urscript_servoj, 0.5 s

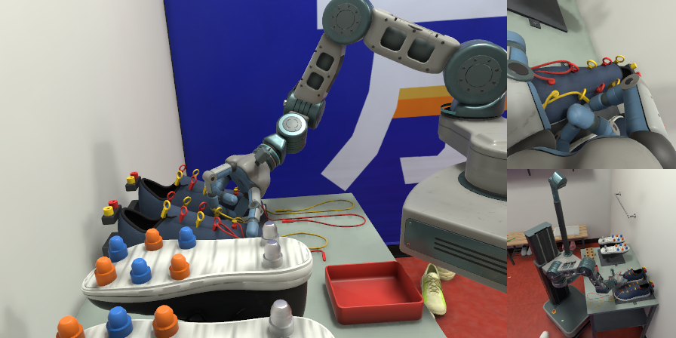R joints 44 -70 58 104 -54 -17 27, 486 329 85, 6 89 -44, 100 -3 6, 82, tips 0 -124 137, 8 0 129, 0 -23 98, -7 0 129. Torso joints 571. Base. Camera -122 708 433, 72 -60 -34, -66 -75 -7
servoj([0.7668, -1.2227, 1.0077, 1.8193, -0.9485, -0.2900, 0.4652])
rq_move(125)
set_thumb([0.000, -0.124, 0.137])
set_index([0.008, 0.000, 0.129])
set_middle([0.000, -0.023, 0.098])
set_ring([-0.007, 0.000, 0.129])
set_torso([0.571])
set_base([0.000, 0.000, 0.0000])

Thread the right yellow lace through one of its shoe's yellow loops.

servoj([0.8015, -1.2759, 0.6515, 2.0865, -0.7226, -0.2789, 0.6520])
set_thumb([0.000, -0.126, 0.136])
set_index([0.002, 0.000, 0.124])
set_ring([-0.001, 0.000, 0.123])
set_base([0.000, 0.000, 0.0001])
